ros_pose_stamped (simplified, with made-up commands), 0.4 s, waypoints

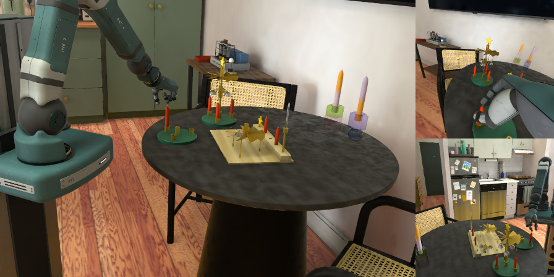R 127 521 879, -35 39 -85, 70 71 3, 10, tips 16 29 124, 15 65 125, 7 44 74. Base. Camera 781 -767 1296, -32 88 -36, 93 36 5
pose: {position: {x: 0.1269, y: 0.5207, z: 0.8795}, orientation: {x: -0.362, y: -0.892, z: -0.118, w: 0.244}}
gripper: {position: 0.0102}
thumb: {thumb_x: 0.0156, thumb_y: 0.0291, thumb_z: 0.1244}
index: {index_x: 0.0152, index_y: 0.0646, index_z: 0.1253}
middle: {middle_x: 0.0065, middle_y: 0.0440, middle_z: 0.0739}
base: {forward: 0.0000, left: 0.0000, turn_left: 0.000}

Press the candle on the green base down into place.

pose: {position: {x: 0.1258, y: 0.5195, z: 0.8685}, orientation: {x: -0.364, y: -0.891, z: -0.118, w: 0.243}}
thumb: {thumb_x: 0.0160, thumb_y: 0.0289, thumb_z: 0.1244}
index: {index_x: 0.0151, index_y: 0.0642, index_z: 0.1252}
middle: {middle_x: 0.0065, middle_y: 0.0440, middle_z: 0.0744}
base: {forward: 0.0003, left: 0.0000, turn_left: 0.000}
